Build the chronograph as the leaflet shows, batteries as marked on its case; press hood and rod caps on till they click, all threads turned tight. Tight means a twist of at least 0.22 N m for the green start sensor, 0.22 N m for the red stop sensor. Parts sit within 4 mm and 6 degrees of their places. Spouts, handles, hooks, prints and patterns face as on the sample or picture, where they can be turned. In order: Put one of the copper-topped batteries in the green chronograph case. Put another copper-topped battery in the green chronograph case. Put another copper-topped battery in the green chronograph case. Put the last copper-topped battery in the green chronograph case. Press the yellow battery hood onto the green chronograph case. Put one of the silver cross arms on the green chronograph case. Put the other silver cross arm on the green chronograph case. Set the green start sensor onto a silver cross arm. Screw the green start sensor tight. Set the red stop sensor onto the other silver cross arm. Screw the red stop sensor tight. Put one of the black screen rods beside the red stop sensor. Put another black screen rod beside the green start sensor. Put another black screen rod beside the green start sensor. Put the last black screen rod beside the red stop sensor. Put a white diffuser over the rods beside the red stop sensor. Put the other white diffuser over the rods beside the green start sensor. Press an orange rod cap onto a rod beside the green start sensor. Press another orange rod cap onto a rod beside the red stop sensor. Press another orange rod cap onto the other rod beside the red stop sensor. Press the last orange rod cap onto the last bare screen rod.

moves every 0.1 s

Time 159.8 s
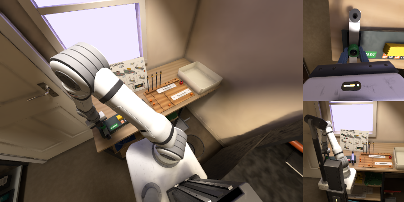C553 R412674323500600500573500569033e458537304 E477554

R501501500500555500500
R501501500500555500500
R501501500500555500500
R501501500500555499500
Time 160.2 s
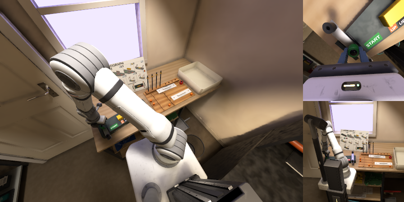C553 R412675323499600500599501485033e458537304 E477554

R501501500500555499500
R501501500500555500500
R501501500500555499500
R501501500500555499500
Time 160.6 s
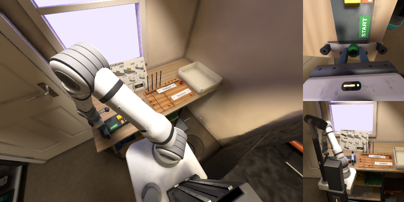C553 R412675323499600500565500424033e458537304 E477554

R501501500500554499500
R501501500500550499500
R501501500500532499500
R501501500500512499500
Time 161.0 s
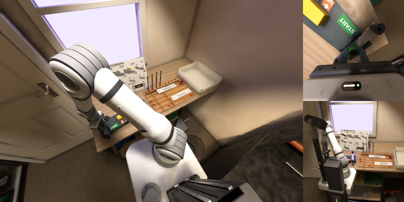C553 R412675323499600500496500400033e458537304 E477554

hold
hold
R501501500500500499510
R501501500500500499509
hold
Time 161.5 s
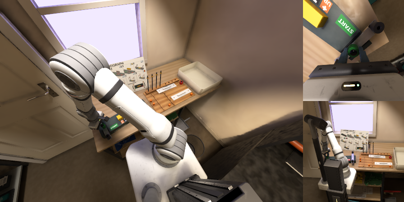C553 R412675323500600500491500400038e458537303 E477554

hold
R499500500500496500500
R500499500500477500500
R500499500500457500500
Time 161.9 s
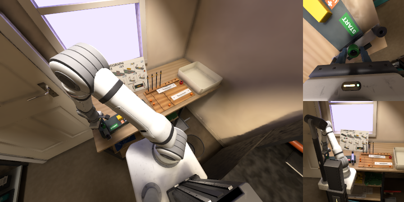C553 R412675323500600500514500401042e458538303 E477554

R500500500500447500500
R500500500500445500500
R500500500500445500500
R500500500499446500500
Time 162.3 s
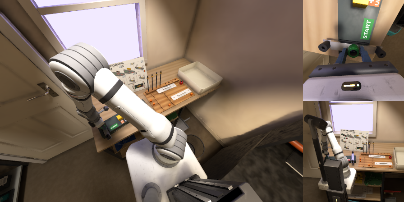C553 R412675323500600500575500434042e458538303 E477554

R500500500499446500500
R500500500500445500500
R500499500500445500500
R500499500500446500500
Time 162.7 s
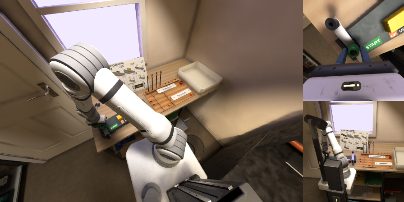C553 R412675323500600500598500519042e458538304 E477554

R500500500500446500500
R500500500500445500500
R500500500500445500500
R500500500500445500500
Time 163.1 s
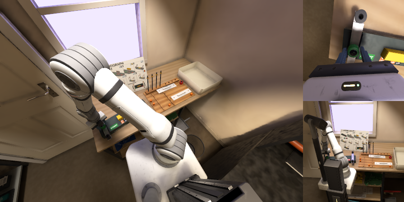C553 R412675323500600500562500579042e458538304 E477554

R500500500500445500500
R500500500500446500500
R500500500500446500500
R501500500500445500500
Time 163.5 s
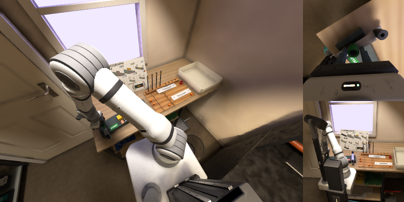C553 R412675323500600500485500599042e458538304 E477554

R500500500500445500500
R500499500500446500500
R500499500500446500500
R500500500500445500500
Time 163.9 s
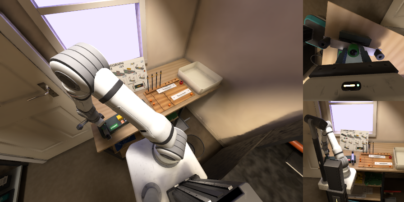C553 R412675323500600500413500549042e458538304 E477554

R500500500500445500500
R500500499500445500500
R500500499500445500500
R501500500500446500500
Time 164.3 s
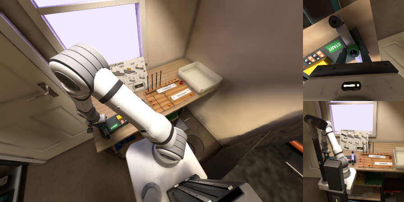C553 R412675323500600500405500469042e458538304 E477554

R500500501500446500500
R500499500500449500500
R500499500500468500500
R500500500500488500500
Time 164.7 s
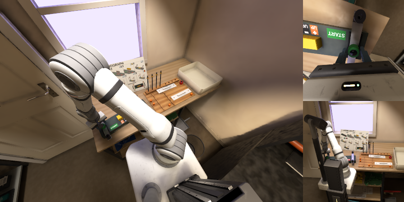C553 R412675323500600500438500422042e458538303 E477554

hold
R500500500500500500460
R500500500500501500460
R501500500500501500460
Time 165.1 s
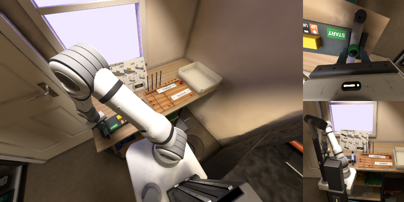C553 R412675323500600500438500422038e458538303 E477554

R500500500500500500462
hold
hold
R501500500500504500500
R501500500500523500500
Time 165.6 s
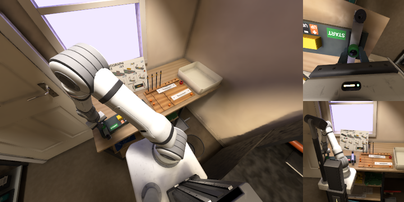C553 R412675323500600500436500423033e458538303 E477554

R501500500500543500500
R501500500500553500500
R501499500500555500500
R501499500500555500500
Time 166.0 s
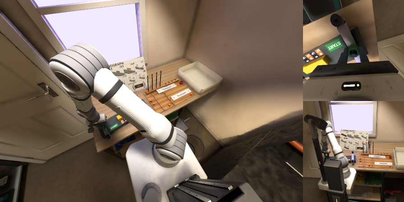C553 R412675323500600500404500473033e458538304 E477554

R501499500500555500500
R501499500500555500500
R501499500500555500500
R501499500500555500500
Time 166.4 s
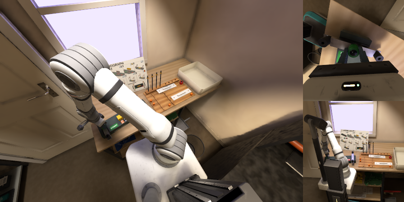C553 R412675323500600500420500560033e458538304 E477554

R501499500501555500500
R501499500501555500500
R501499500500555500500
R501499500500555500500
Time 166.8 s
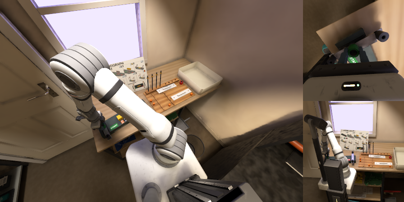C553 R412675323500600499489501599033e458538304 E477554

R501499500501555499500
R501499500500554499500
R501499500500554499500
R501499500500555499500
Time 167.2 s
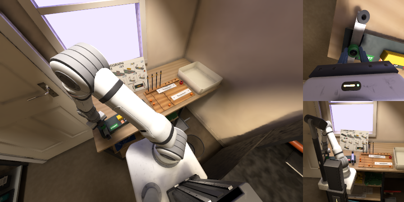C553 R412675323499600500556501583033e458538304 E477554

R501499500500555499500
R501499500500555499500
R501499500500555499500
R501499500500554499500
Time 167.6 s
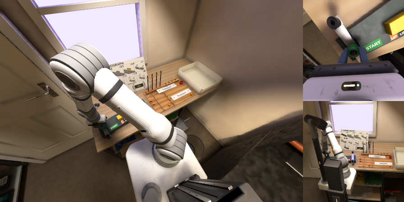C553 R412675323499600500600501505033e458538304 E477554

R501499500500554499500
R501499500500555499500
R501499500500555499500
R501499500500555499500
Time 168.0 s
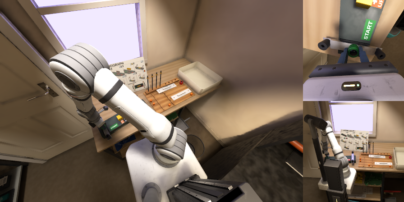C553 R412675323499600501573501431033e458538303 E477554

R501499500499555500500
R501499500499555500500
R501498500499551499500
R501498500499532500500
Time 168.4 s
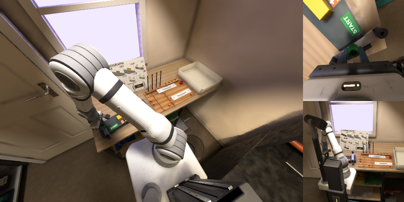C553 R412675323500600501502501400033e458538303 E477554

hold
hold
hold
R501498500499500500510
R501498500499500500509
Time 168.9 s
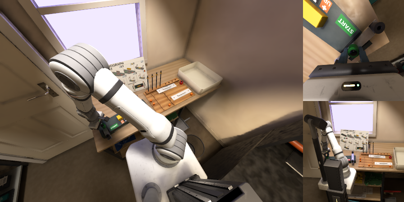C553 R412675323500600501491501400033e458538303 E477554

hold
R500499500
R499500500500487500500
R500500500500466500500
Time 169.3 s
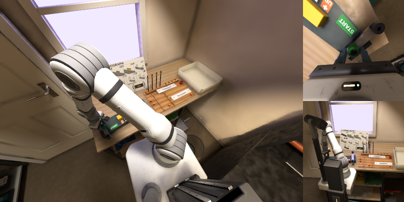C553 R412675323500600500498500400042e458538304 E477554

R500500500500451500500
R500500500500446500500
R500500500500445500500
R500500499500445500500
